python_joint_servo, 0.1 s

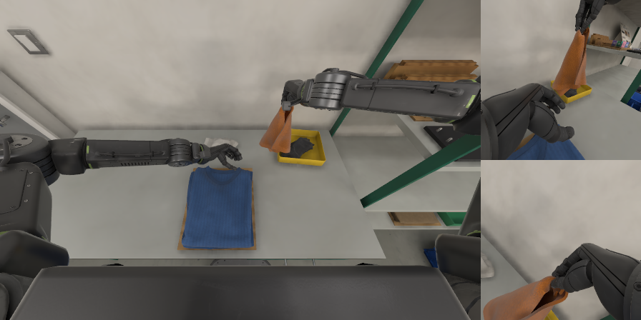R joints 108 50 -110 115 41 -53 78, 589 -150 534, 34 6 -94, 93 16 34, 1, tips 12 30 106, 18 42 106, 4 44 107, -10 39 103, -23 40 91. L joints 81 47 -110 113 49 -11 86, 454 13 384, -26 -68 -68, -93 36 -1, 33, tips 12 -17 105, 18 -63 105, 3 -62 106, -11 -63 103, -23 -65 92. Torso joints 839. Base. Head 0 54. Camera 127 0 861, 58 0 -82, 0 -100 0
right.servo_j([1.882, 0.879, -1.927, 2.016, 0.712, -0.926, 1.357])
right.gripper.move(0.001)
right.move_thumb(0.012, 0.030, 0.106)
right.move_index(0.018, 0.042, 0.106)
right.move_middle(0.004, 0.044, 0.107)
right.move_ring(-0.010, 0.039, 0.103)
right.move_little(-0.023, 0.040, 0.091)
left.servo_j([1.406, 0.828, -1.928, 1.973, 0.859, -0.198, 1.498])
left.gripper.move(0.033)
left.move_thumb(0.012, -0.017, 0.105)
left.move_index(0.018, -0.063, 0.105)
left.move_middle(0.003, -0.062, 0.106)
left.move_ring(-0.011, -0.063, 0.103)
left.move_little(-0.023, -0.065, 0.092)
torso.move(0.839)
base.move(0.000, 0.000, 0.000)
head.move(-0.002, 0.951)

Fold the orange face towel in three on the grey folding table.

right.gripper.move(0.000)
right.move_thumb(0.018, 0.069, 0.084)
right.move_index(0.015, 0.022, 0.095)
right.move_middle(0.004, 0.030, 0.099)
right.move_ring(-0.010, 0.039, 0.102)
left.servo_j([1.257, 0.817, -1.816, 1.860, 0.862, -0.058, 1.535])
left.move_thumb(0.012, -0.016, 0.105)
left.move_index(0.018, -0.062, 0.106)
left.move_middle(0.003, -0.063, 0.105)
left.move_ring(-0.011, -0.064, 0.103)
